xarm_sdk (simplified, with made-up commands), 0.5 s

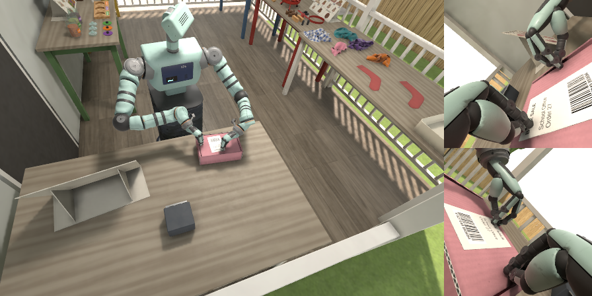R 510 -12 885, 40 15 -90, 85 30 43, 0, tips 12 40 101, 19 39 104, 3 38 103. L 581 84 887, 14 -40 -90, -28 86 -43, 0, tips 10 -41 101, 19 -37 104, 2 -45 106. Base. Camera 1215 -290 1839, -53 31 -79, 42 90 7
right.set_servo_cartesian([509.7, -12.0, 885.2, 154.7, -0.2, 109.7])
right.set_gripper_position(0)
right.move_thumb(11.7, 40.1, 101.0)
right.move_index(19.0, 39.3, 104.4)
right.move_middle(3.1, 38.3, 102.7)
left.set_servo_cartesian([581.4, 84.4, 887.5, -154.8, 0.6, -161.5])
left.set_gripper_position(0)
left.move_thumb(10.3, -41.3, 101.3)
left.move_index(19.4, -36.9, 103.7)
left.move_middle(1.8, -44.8, 106.3)
base.move(0.0, 0.0, 0.0)

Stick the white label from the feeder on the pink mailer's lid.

right.set_servo_cartesian([511.7, -11.7, 880.3, 154.8, -0.3, 109.4])
right.move_thumb(13.4, 47.8, 97.0)
right.move_index(17.8, 31.6, 101.4)
right.move_middle(3.6, 36.9, 103.0)
left.set_servo_cartesian([516.4, 104.8, 882.0, -154.9, 0.1, -161.7])
left.set_gripper_position(3)
left.move_thumb(12.4, -41.0, 101.4)
left.move_index(18.3, -37.4, 103.9)
left.move_middle(3.7, -39.8, 103.6)
